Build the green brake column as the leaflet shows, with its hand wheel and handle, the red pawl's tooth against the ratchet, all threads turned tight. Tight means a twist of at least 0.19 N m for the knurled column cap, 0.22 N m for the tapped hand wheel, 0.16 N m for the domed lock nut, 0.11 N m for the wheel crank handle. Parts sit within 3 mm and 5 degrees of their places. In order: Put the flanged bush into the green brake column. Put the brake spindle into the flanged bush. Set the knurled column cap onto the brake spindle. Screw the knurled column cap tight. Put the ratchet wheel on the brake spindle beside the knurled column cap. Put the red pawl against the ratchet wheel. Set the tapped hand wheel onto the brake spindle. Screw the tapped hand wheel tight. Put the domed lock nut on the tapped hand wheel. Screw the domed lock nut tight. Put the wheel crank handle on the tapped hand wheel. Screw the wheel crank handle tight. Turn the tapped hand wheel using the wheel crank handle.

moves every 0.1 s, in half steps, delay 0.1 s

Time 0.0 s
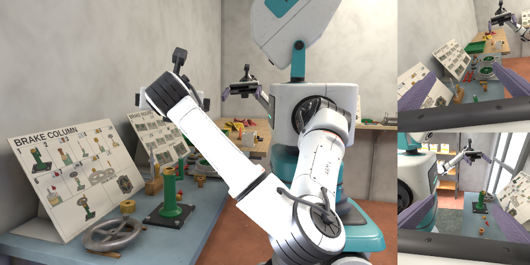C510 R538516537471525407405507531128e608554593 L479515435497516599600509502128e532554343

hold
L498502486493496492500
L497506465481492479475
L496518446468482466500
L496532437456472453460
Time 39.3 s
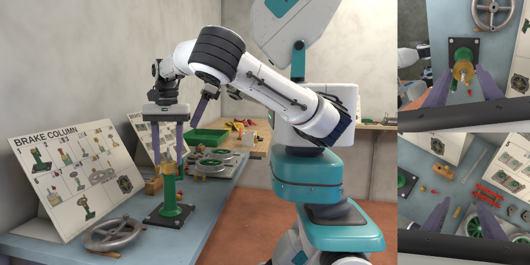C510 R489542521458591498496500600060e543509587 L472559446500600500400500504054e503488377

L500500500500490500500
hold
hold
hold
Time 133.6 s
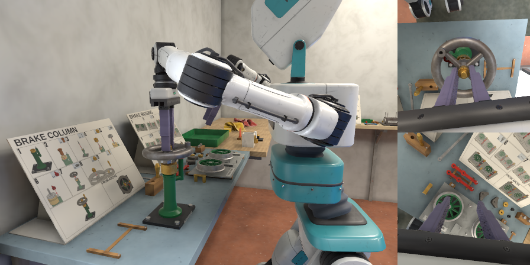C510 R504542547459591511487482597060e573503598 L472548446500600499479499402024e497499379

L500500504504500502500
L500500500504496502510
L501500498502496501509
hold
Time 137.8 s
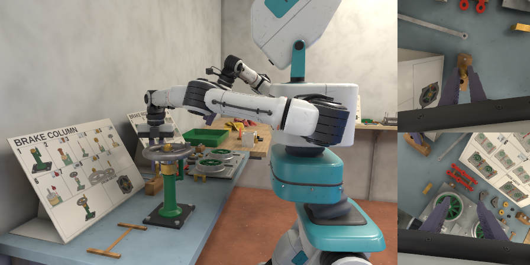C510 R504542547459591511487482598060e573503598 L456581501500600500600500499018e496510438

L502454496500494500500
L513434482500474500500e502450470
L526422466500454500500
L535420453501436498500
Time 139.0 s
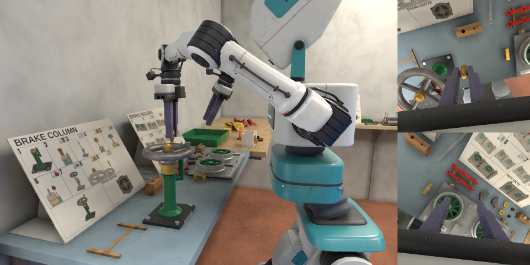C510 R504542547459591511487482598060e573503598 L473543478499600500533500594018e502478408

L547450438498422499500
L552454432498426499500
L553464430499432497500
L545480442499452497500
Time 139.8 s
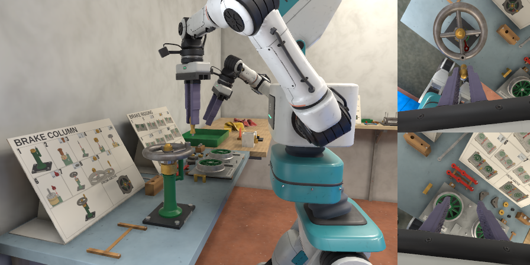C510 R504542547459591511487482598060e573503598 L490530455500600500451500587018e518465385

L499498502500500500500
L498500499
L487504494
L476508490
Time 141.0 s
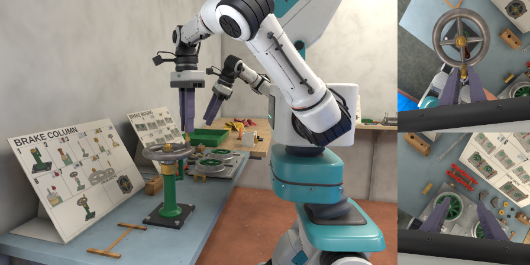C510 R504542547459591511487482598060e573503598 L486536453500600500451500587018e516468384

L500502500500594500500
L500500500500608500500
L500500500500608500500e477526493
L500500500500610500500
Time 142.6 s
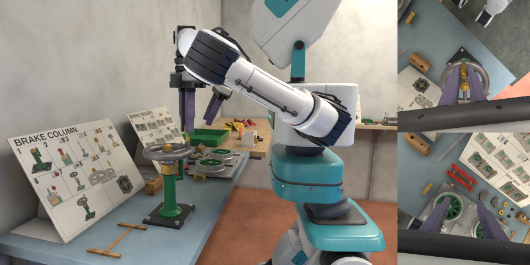C510 R504542547459591511487482598060e573503598 L486536453500600500546501411018e500489382

L500502500498610499500e502496501
L500502500498610499500e497502501
L501500498500610500500e500498500
L501500498500610500500e500502500
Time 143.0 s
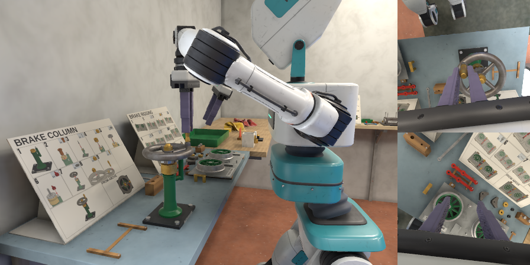C510 R504542547459591511487482598060e573503598 L486536453500600500464500407018e500488382

L500502500498602499510
L500502500498564499509
L500502500500522500500
hold
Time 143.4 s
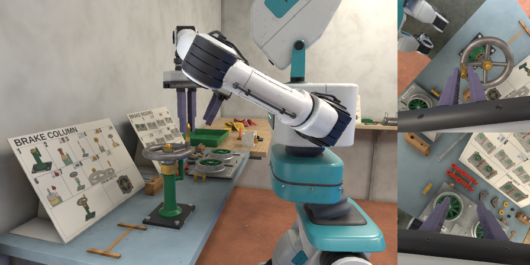C510 R504542547459591511487482598060e573503598 L486536453500600500418500443018e499490382

hold
hold
L500498500500492500500
L500498500500452500500e508484497
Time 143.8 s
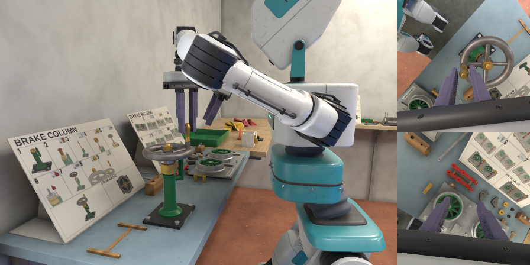C510 R504542547459591511487482598060e573503598 L486536453500600500418500443027e499491382

L500500500500408500500
L500500500500388500500
L500500500500384500500e517472497
L500500500500384500500
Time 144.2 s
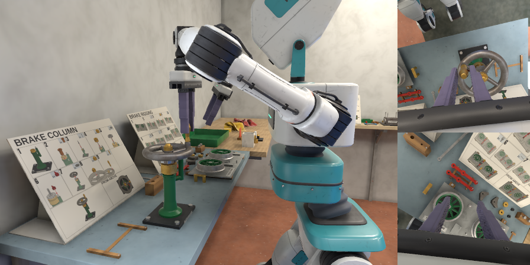C510 R504542547459591511487482598060e573503598 L486536453500600500473500404027e501487382

L500500500500386500500
L500500500500386500500e520472501
L500498500500386500500
L500498500500386500500
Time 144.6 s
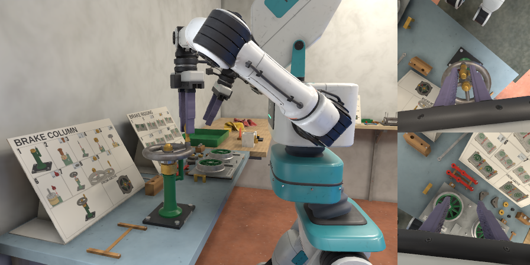C510 R504542547459591511487482598060e573503598 L486536453500600500557500418027e505481381

L500500500500384500500e521472502
L500500500500384500500
L500500500502386501500
L500500500502386501500e525470504
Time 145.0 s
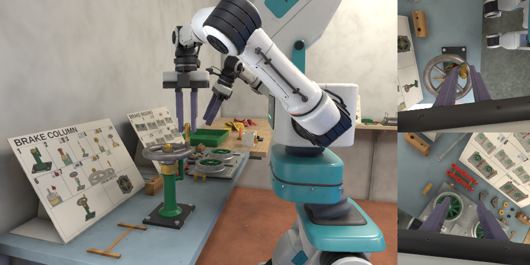C510 R504542547459591511487482598060e573503598 L486536453500600500600500492027e510475382

L500500500500386500500
L500500500500386500500e528468512
L500500500500386500500
L500498500500386500500
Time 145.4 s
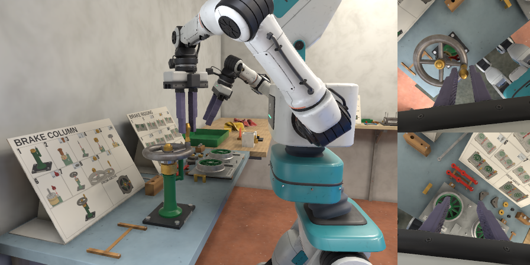C510 R504542547459591511487482598060e573503598 L486536453500600500570500571027e515468384

L500498500500386500500e520480510
L500500500499386502500e513488506
L500502500500386500500e504496502
L500500500500384500500e502498501
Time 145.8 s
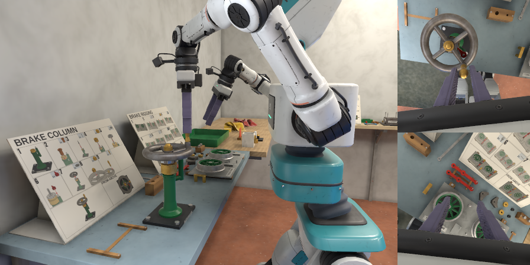C510 R504542547459591511487482598060e573503598 L486536453500600500490500600027e520464386

L500500500500384500500e500500500
L500500500500386500500e498504499
L500500500500394500473e503496504
L500500500500428500500
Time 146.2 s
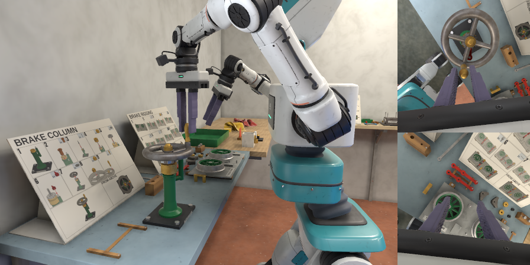C510 R504542547459591511487482598060e573503598 L486536453500600500417500556027e520464386

L500500500500468500500
hold
hold
hold
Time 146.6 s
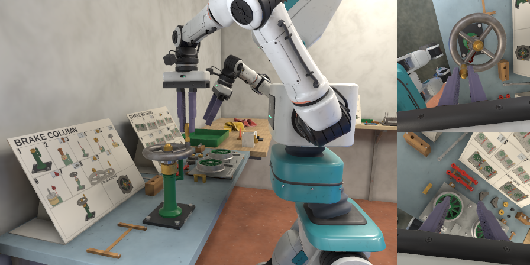C510 R504542547459591511487482598060e573503598 L486536453500600500406500535018e521462386

hold
L500500500498548499500
L500500500498596499500
L500500500500612500500
L500500500501614498500
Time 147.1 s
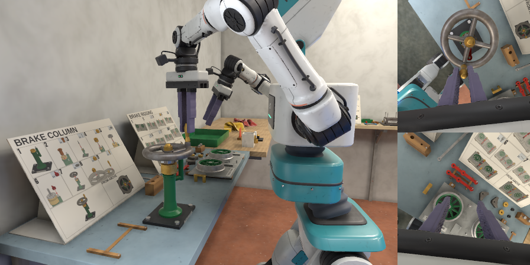C510 R504542547459591511487482598060e573503598 L486536453500600500432500574018e518465385

L500500500501614498500e474530489
L500500500501614498500
L500500500500614500500
L500500500500614500500
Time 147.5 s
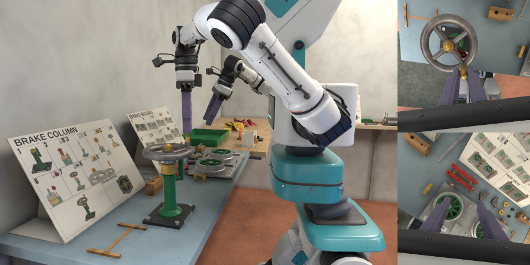C510 R504542547459591511487482598060e573503598 L486536453500600500513500599018e512472383

L500500500500614500500e480526495
L500500500500614500500
L500500500500612500500
L500500500500612500500e483524498
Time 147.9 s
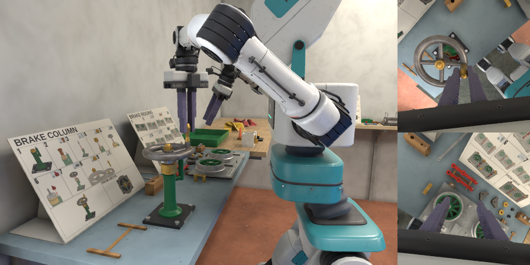C510 R504542547459591511487482598060e573503598 L486536453500600500585500553018e507479381

L500500500500614500500
L500500500500614500500
L500500500498614499500e485524504
L500500500498614499500
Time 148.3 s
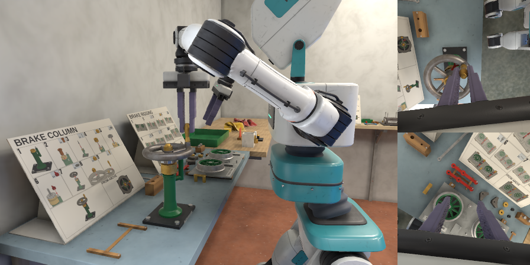C510 R504542547459591511487482598060e573503598 L486536453500600500595500470018e503485381

L502500501500614500500
L502500501500614500500e497506501
L500500500500614500500e502498501
L500500500498614499500e503496499
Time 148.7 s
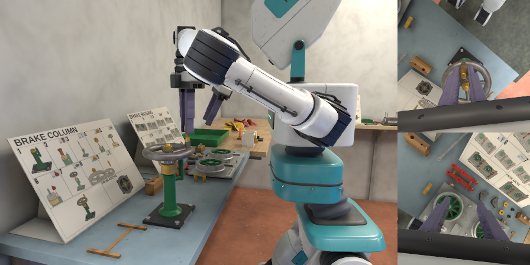C510 R504542547459591511487482598060e573503598 L486536453500600500538500408018e500489382

L500500500498614499500e499500502
L501500498500614500500e501498498
L501500498500614500500e500500500
L500500500498606499510
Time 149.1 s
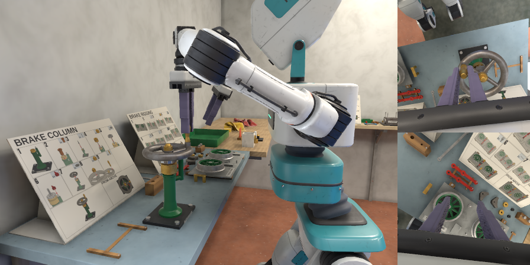C510 R504542547459591511487482598060e573503598 L486536453500600501454501411018e501488382

L500500500498566499509
L500500500500522500500
hold
L500500500500492500500
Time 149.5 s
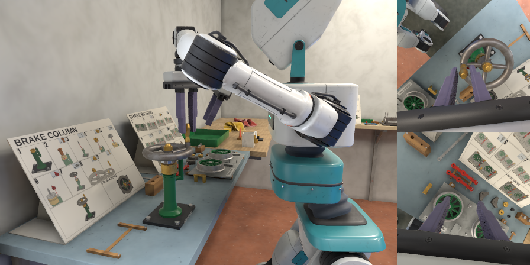C510 R504542547459591511487482598060e573503598 L486536453500600500423500437027e499490382

L500500500500452500500
L500500500500408500500e513476496
L501500498500388500500
L502500501500384500500
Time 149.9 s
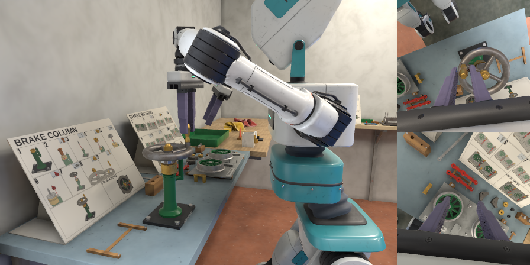C510 R504542547459591511487482598060e573503598 L486536453500600500460500408027e501488382

L500500500500384500500e516474499
L500500500500384500500
L500500500500384500500e520470501
L500500500500384500500
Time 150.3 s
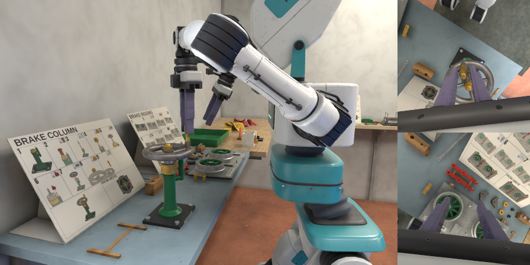C510 R504542547459591511487482598060e573503598 L486536453500600500546500411027e504483381

L500498500500384500500
L500500500502386501500e521472502
L500500500500386500500
L500500500500384500500
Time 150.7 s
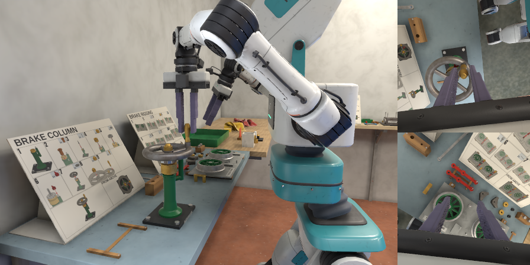C510 R504542547459591511487482598060e573503598 L486536453500600500598500479027e509476382

L499500502500384500500e526468506
L500500500500386500500
L500498500499386502500
L500500500500384500500e530468511
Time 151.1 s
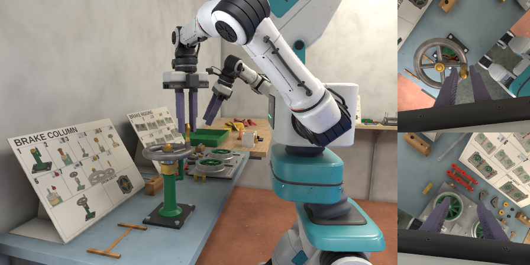C510 R504542547459591511487482598060e573503598 L486536453500600500578500562027e514470383

L500500500502384501500
L500498500499386502500e521482508
L500500500500386500500e509492504
L500500500500384500500e502498501
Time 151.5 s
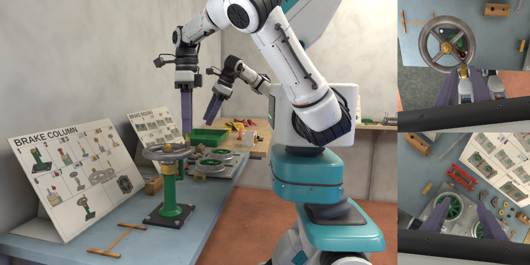C510 R504542547459591511487482598060e573503598 L486536453500600500501500600027e519464386

L501500498500384500500e502498501
L500500500500386500500e500500500
L500500500500386500500e497502501
L500500500500384500500
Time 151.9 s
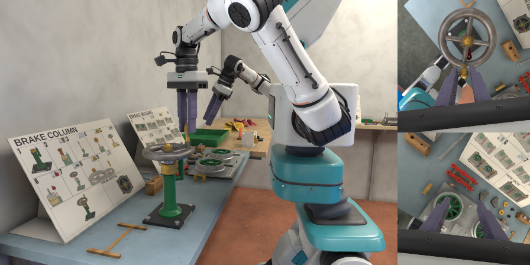C510 R504542547459591511487482598060e573503598 L486536453500600500424500564027e520463386

L500500500500384500500
L500500500500392500473
L500500500500430500500
L500500500500470500500
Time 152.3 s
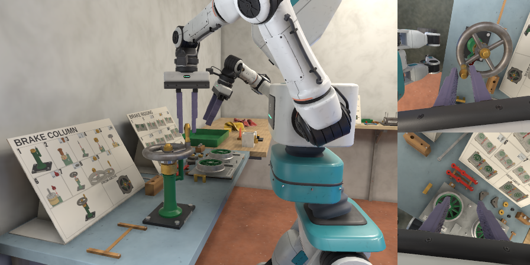C510 R504542547459591511487482598060e573503598 L486536453500600500401500488027e524459389

L500500500500490500500
hold
hold
hold
hold
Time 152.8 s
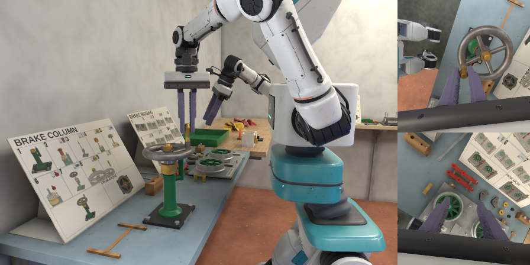C510 R504542547459591511487482598060e573503598 L486536453500600500402500480018e526458390

L500500500500550500500
L500500500498598499500
L500500500501614498500
L502500501501614498500
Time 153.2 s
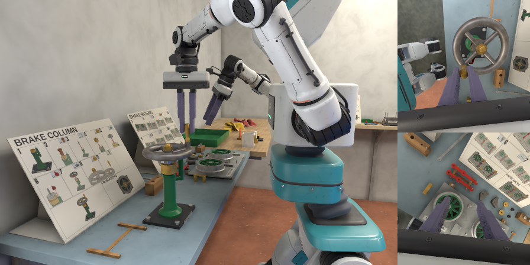C510 R504542547459591511487482598060e573503598 L486536453500600500404500528018e522461388

L502500501500614500500
L502500501500614500500
L500500500501614498500
L501500498501616498500e476528490
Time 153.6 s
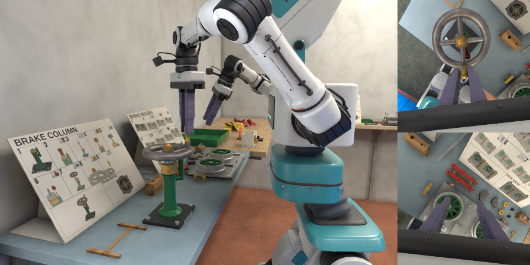C510 R504542547459591511487482598060e573503598 L486536453500600500460500592018e515469384

L503500499500616500500
L502500501500614500500
L500500500498614499500
L500500500500614500500e481526497
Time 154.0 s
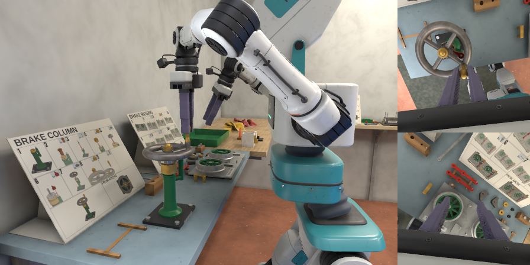C510 R504542547459591511487482598060e573503598 L486536453500600500545500589018e509476382

L501500498500614500500
L501500498500616500500
L500500500498616499500
L500500500498614499500e485522504
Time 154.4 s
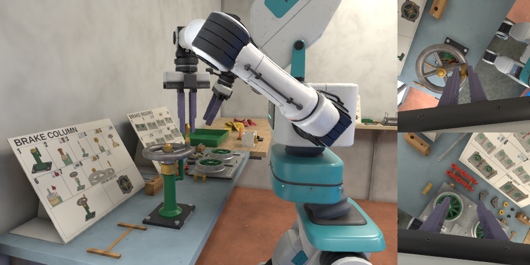C510 R504542547459591511487482598060e573503598 L486536453500600500598500522018e505482381

L500500500500614500500
L500500500500614500500
L500500500500614500500e487522504
L500500500498616499500e496504503
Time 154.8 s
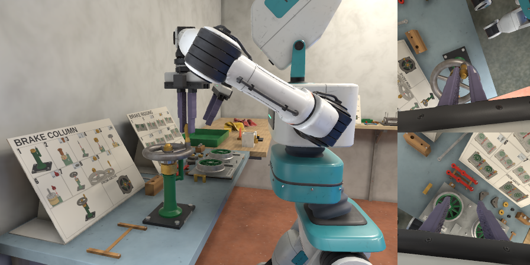C510 R504542547459591511487482598060e573503598 L486536453500600500579500439018e501488382

L500500500500616500500e498500504
L500500500500614500500e502496501
L500500500500614500500e499500502
L500500500500614500500e502496501
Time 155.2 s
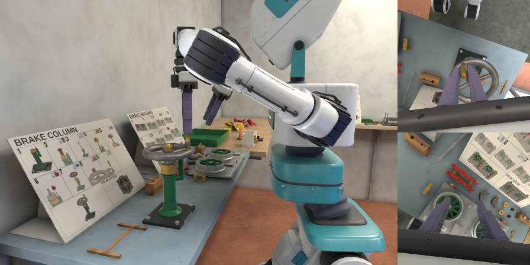C510 R504542547459591511487482598060e573503598 L486536453500600500504500400018e501488382

L500500500500616500500
L500500500500608500510e491514504
L500500500500566500509
L500500500500522500500
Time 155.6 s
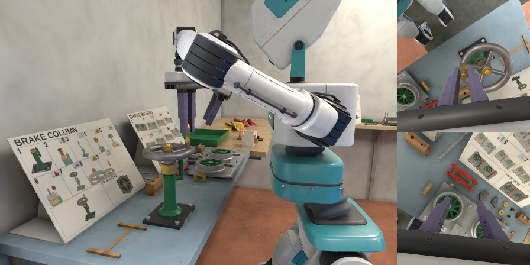C510 R504542547459591511487482598060e573503598 L486537453500600501430501428018e500490382

hold
L500500500498492499500
L500500500498450499500
L500500500499408502500e513478497
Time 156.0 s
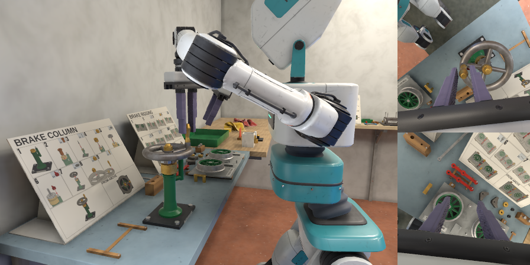C510 R504542547459591511487482598060e573503598 L486537453500600500433500426027e499490382

L500500500499388502500
L502500501500384500500e518472496
L500500500502386501500
L500498500502386501500
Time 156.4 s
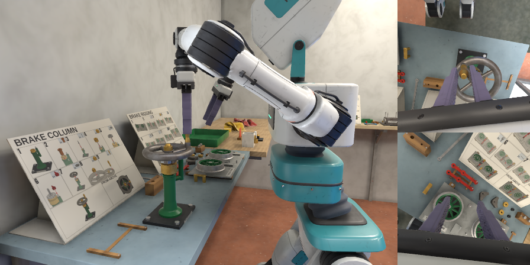C510 R504542547459591511487482598060e573503598 L486537453500600499510499401027e502485382

L500500500500386500500e517474497
L500500500500386500500
L500500500500384500500
L500500500502384501500e522472500
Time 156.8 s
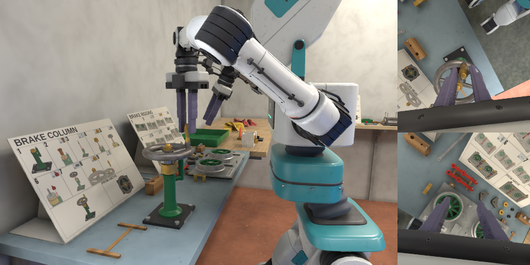C510 R504542547459591511487482598060e573503598 L486537453500600499583500444027e506479382

L500500500502386501500
L502498501500386500500e524470505
L500500500500386500500
L500500500500386500500e528470507
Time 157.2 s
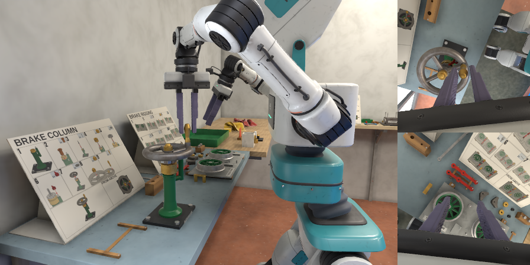C510 R504542547459591511487482598060e573503598 L486537453500600500596500529027e511473382

L500500500500386500500
L500498500500386500500
L500500500500386500500e531468514
L498500499499384502500e526474511
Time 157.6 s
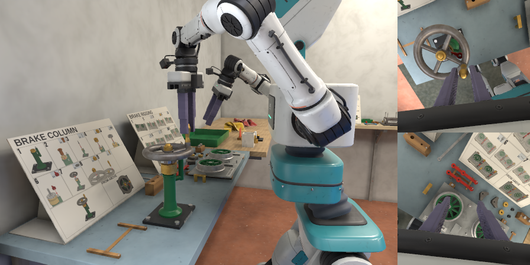C510 R504542547459591511487482598060e573503598 L486537453501600500539500592027e516467384

L500500500499384502500e509490504
L500500500500386500500e503496499
L498500499500386500500e502498501
L500500500500386500500e498502499
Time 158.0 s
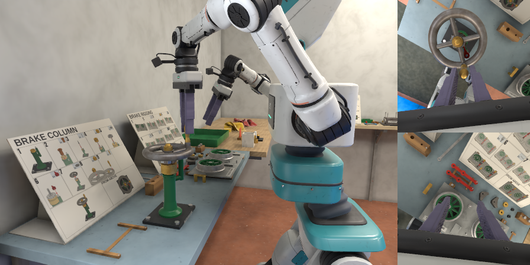C510 R504542547459591511487482598060e573503598 L486537453500600500454500589027e520464386

L500500500500386500500e500502500
L500500500500392500473e504496502
L500500500500428500500
L500500500500470500500
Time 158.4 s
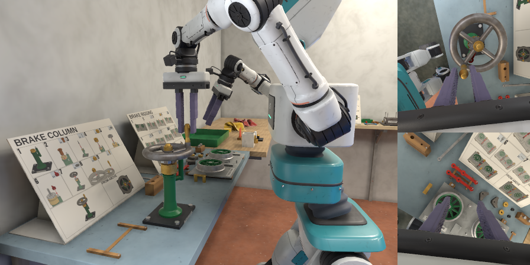C510 R504542547459591511487482598060e573503598 L486537453500600500404500527027e520463386

L500500500500492500500
hold
hold
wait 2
L502500501500550500500
